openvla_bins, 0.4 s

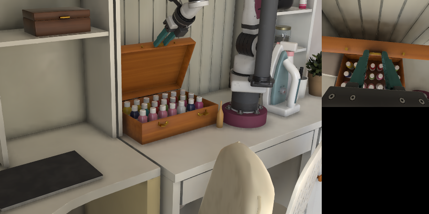R 2 -224 1374, -45 40 80, 81 -19 55, 30. Camera 564, 2 -94 -35

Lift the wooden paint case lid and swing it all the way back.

96 104 167 144 124 139 4
